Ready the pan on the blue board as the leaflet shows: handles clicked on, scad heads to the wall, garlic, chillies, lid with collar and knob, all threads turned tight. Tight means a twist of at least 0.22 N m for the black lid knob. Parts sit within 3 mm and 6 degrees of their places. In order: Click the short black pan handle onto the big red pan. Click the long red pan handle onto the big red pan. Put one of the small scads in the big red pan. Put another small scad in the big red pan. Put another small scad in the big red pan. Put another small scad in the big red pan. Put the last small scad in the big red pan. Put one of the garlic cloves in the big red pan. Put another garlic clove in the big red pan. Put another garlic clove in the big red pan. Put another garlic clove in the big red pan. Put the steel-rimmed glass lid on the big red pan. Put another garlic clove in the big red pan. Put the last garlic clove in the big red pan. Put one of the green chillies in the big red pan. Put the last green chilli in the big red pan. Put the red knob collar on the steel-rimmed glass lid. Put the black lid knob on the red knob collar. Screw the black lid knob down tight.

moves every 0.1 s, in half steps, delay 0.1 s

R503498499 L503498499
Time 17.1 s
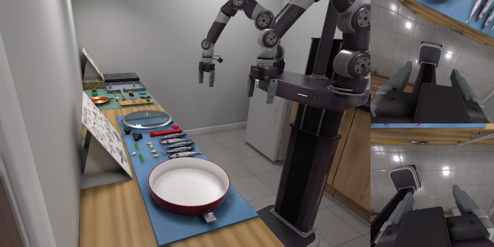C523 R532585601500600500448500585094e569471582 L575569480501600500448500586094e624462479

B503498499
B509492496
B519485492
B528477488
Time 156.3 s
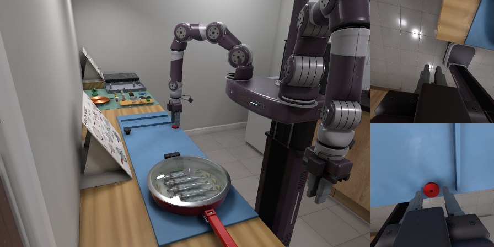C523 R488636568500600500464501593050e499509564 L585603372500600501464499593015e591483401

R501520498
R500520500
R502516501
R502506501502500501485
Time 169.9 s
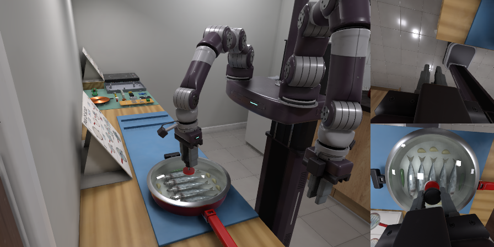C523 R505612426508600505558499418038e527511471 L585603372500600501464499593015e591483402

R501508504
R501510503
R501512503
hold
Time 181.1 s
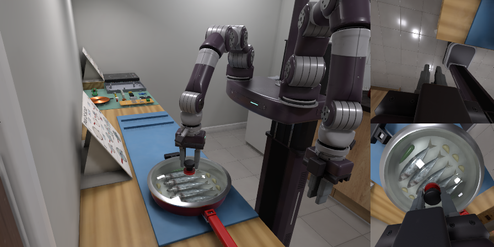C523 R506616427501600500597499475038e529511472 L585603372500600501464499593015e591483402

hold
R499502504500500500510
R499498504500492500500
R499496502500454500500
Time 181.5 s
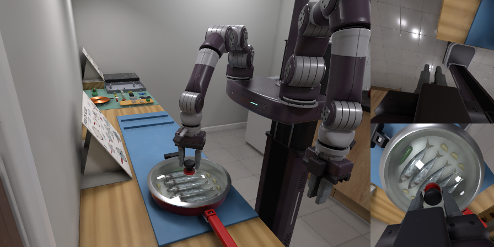C523 R505616427501600501596499473048e529511472 L585603372500600501464499593015e591483402

R501496503500412500500
R503498503500388500500
R503498503498384499500
R501498503498386499500
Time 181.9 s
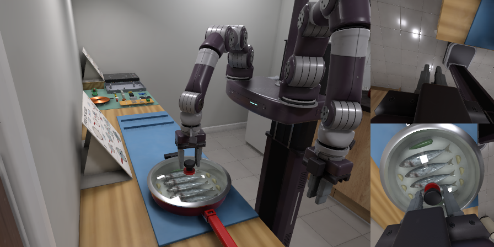C523 R505616427500600501594499534048e529511472 L585603372500600501464499593015e591483402

R501498503500384500500
R501498503500384500500e497496495 Le500502500
R501498503500386500500
R501498503500386500500
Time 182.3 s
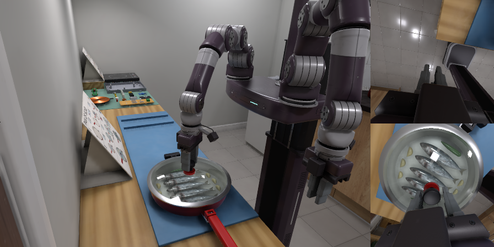C523 R505616427500600501538499592048e529510472 L585603372500600501464499593015e591483402

R501500503500384500500
R501498503498386499500
R501498503498386499500
R501498503500386500500
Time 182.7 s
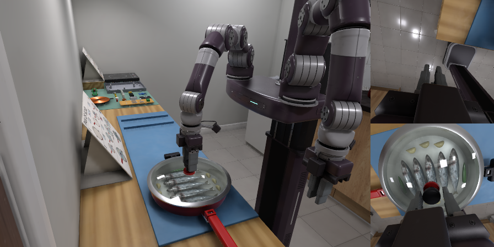C523 R505616427500600500457500590048e529510472 L585603372500600501464499593015e591483402

R499498502500384500500
R499498502500384500500
R501498503500388500500
R501498503500386500500
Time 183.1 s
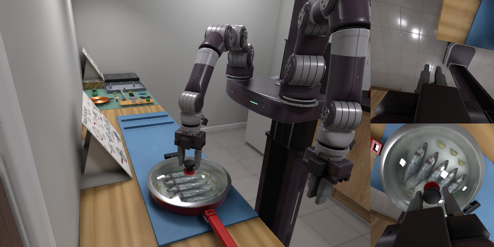C523 R505616427501600500405501530048e529510472 L585603372500600501464499593015e591483402

R501498503500384500500
R501498504500386500500
R501498504500384500500
R501498503500386500500
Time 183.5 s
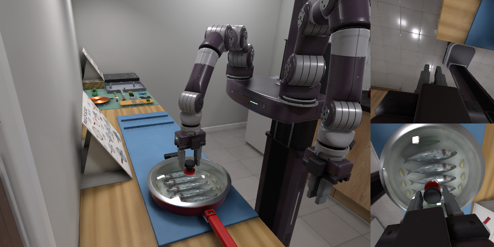C523 R505616427501600500414501449048e529510472 L585603372500600501464499593015e591483402

R501498503500386500500
R501498503498384499500
R501498503498384499500
R501498503500386500500
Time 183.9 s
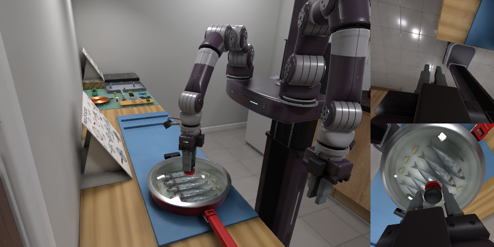C523 R505616427501600500479501402048e529510472 L585603372500600501464499593015e591483402

R501498503499384502500
R501498503498386499500
R501498503498394499500
R501498503500430500500
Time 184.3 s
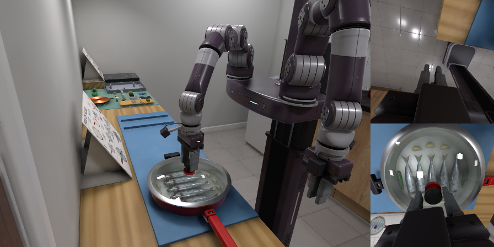C523 R505616427501600501557500418048e529510472 L585603372500600501464499593015e591483402

R501498503500472500500
hold
hold
R501498504500500500482
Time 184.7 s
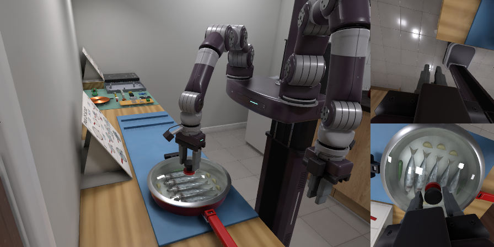C523 R505616427501600501574500432048e529510472 L585603372500600501464499593015e591483402

hold
R501500503
hold
R501500503500508500500
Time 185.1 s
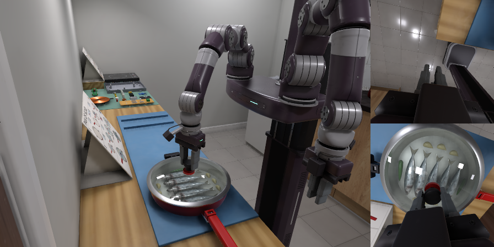C523 R505616427501600501574500433038e529510472 L585603372500600501464499593015e591483402

R501502503500548500500
R501502503499588502490
R501504503499612502500
R501506503500616500500
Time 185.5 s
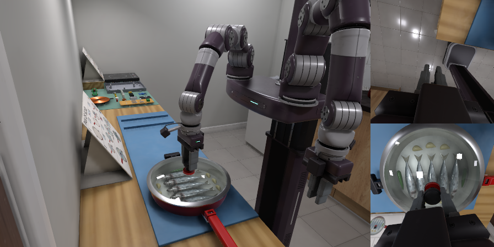C523 R505616427500600500540500409038e529510472 L585603372500600501464499593015e591483402

R501506503500616500500
R501506504500616500500
R501506504500616500500
R501506504500618500500
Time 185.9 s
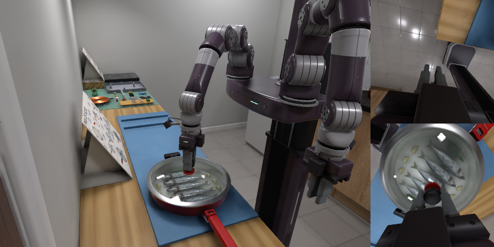C523 R505616427500600500460500408038e529510472 L585603372500600501464499593015e591483402

R503506505500618500500
R503506505500616500500
R503506505500614500500
R503506505500616500500
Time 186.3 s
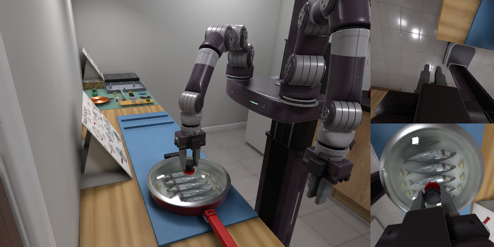C523 R505616427500600500405500469038e529510472 L585603372500600501464499593015e591483402

R503506505500616500500
R503506505500614500500
R504506506500616500500
R504506506500616500500
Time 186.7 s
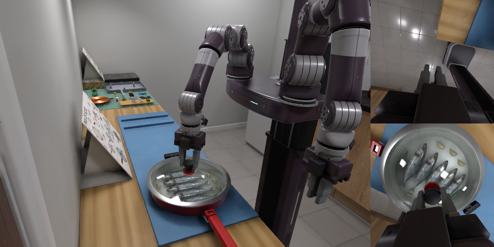C523 R505616427500600500413500549038e529511472 L585603372500600501464499593015e591483402

R504506506500616500500
R503506505501616498500
R503506505501614498500
R503506505500616500500
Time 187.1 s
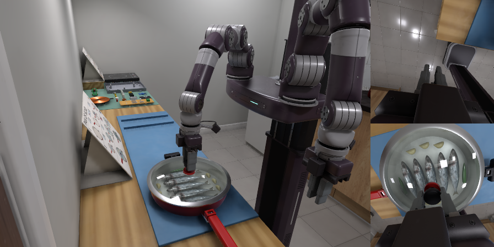C523 R505616427500600500477500597038e529510472 L585603372500600501464499593015e591483402

R503506503500616500500
R503506503500616500500
R503506503500616500500
R503506503500618500500
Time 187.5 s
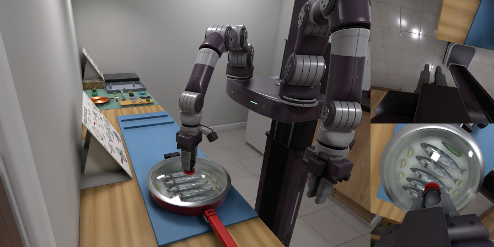C523 R505616427500600500556500583038e529511472 L585603372500600501464499593015e591483402

R503506503500616500500
R503506503500614500500
R501506503500616500500
R501506503500608500500
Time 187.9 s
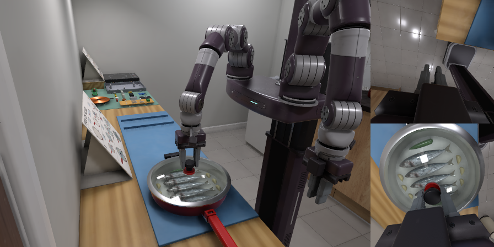C523 R505616427500600500599500515038e529511472 L585603372500600501464499593015e591483402

R501506503500570500500
R501506503500530500500
hold
hold
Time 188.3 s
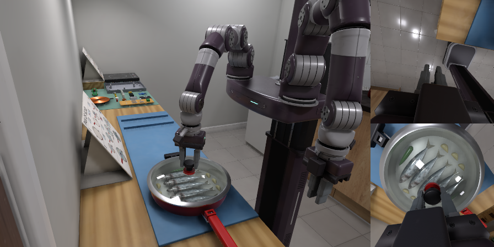C523 R505616427500600500596500473038e529511472 L585603372500600501464499593015e591483402

R501502503500500500510
R501500503500492500500
R500496500500454500500
R501494503500412500500
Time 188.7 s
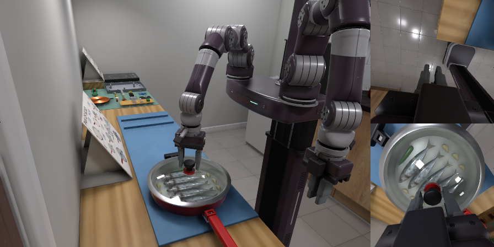C523 R505616427501600501598500478048e529511472 L585603372500600501464499593015e591483402

R501496503498390499500
R501498503498386499500
R501498503500386500500
R501498503500386500500
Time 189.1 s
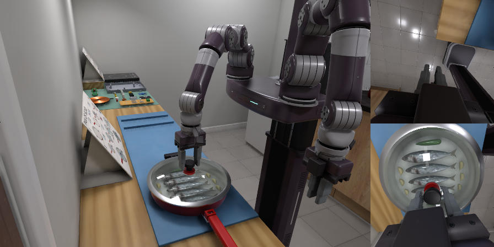C523 R505616427500600500585499553048e529511472 L585603372500600501464499593015e591483402

R501498503500386500500
R501498503500384500500
R501498503500384500500
R501498503501384498500
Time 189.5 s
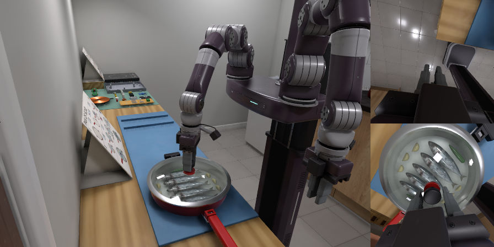C523 R505616427500600501518499598048e529510472 L585603372500600501464499593015e591483402

R501498503501384498500
R501500504500384500500
R501500504498384499500
R501498503498386499500
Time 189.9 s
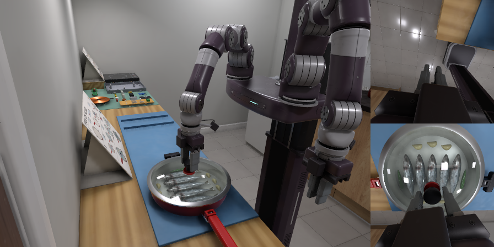C523 R505616427500600501439500579048e529511472 L585603372500600501464499593015e591483402

R501498503500386500500
R501498503500386500500
R501498503500386500500
R501498503500386500500
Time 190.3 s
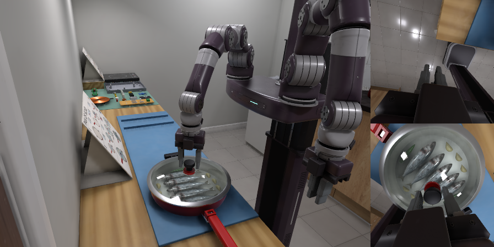C523 R505616427501600500400501508048e529511472 L585603372500600501464499593015e591483402

R501498503500386500500
R501498503500386500500
R501498503500384500500
R501498503498386499500
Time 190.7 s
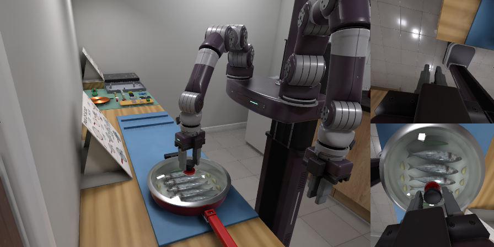C523 R505616427501600501426501432048e529511472 L585603372500600501464499593015e591483402

R501498503498386499500
R501498503500386500500
R501498503499384502500
R501498503498384499500
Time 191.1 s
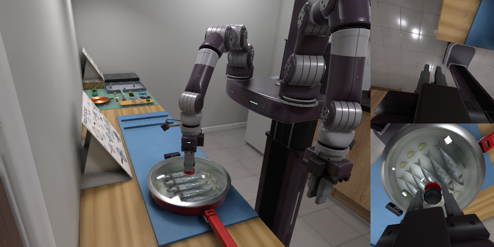C523 R505616427501600501499501400048e529511472 L585603372500600501464499593015e591483402

R501498503498384499500
R501498504500394500500
R501498504500432500500
R501498503
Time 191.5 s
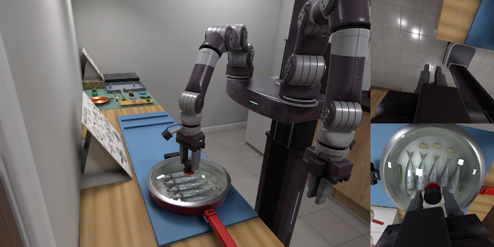C523 R505616427501600501570500429048e529511472 L585603372500600501464499593015e591483402

hold
hold
R501498503500500500482
hold
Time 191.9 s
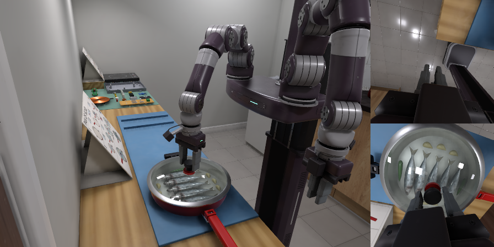C523 R505616427501600501573500432048e529511472 L585603372500600501464499593015e591483402

hold
hold
R501500503499524502500
R501502503499568502500
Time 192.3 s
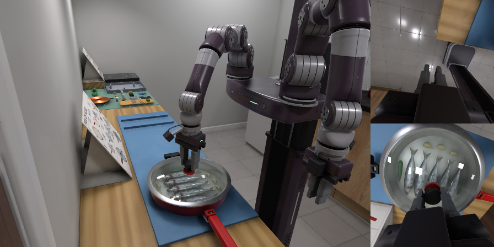C523 R505616427501600501573500431038e529511472 L585603372500600501464499593015e591483402

R501504503500602500500
R501506503500614500500
R501506503500618500500
R501506504500616500500
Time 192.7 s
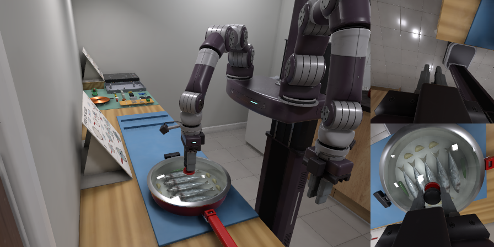C523 R505616427500600500510500400038e529511472 L585603372500600501464499593015e591483402

R501506504500616500500
R501506504500614500500
R501506504500614500500
R501506504500614500500
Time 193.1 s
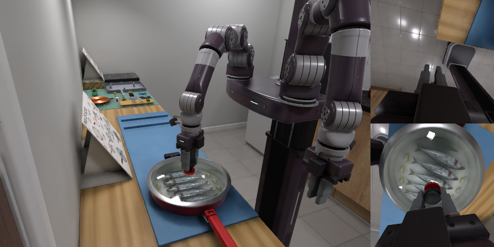C523 R505616427500600500433500426038e529511472 L585603372500600501464499593015e591483402

R501506504500616500500
R501506504500616500500
R501506504500616500500
R503506505500614500500
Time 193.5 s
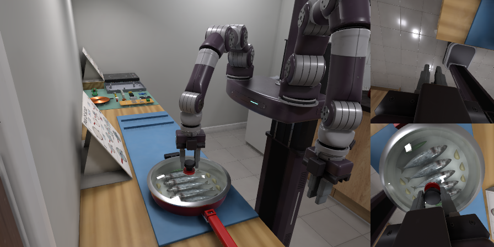C523 R505616427500600500400500499038e529511472 L585603372500600501464499593015e591483402

R503506505500616500500
R503506505500616500500
R503506505501618498500
R503506505501614498500
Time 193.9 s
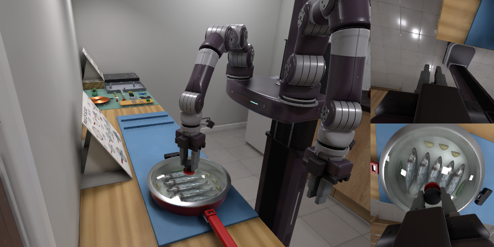C523 R505616427500600500433500574038e529511472 L585603372500600501464499593015e591483402

R503506505500614500500
R503506505500614500500
R503506505500616500500
R503506503501616498500
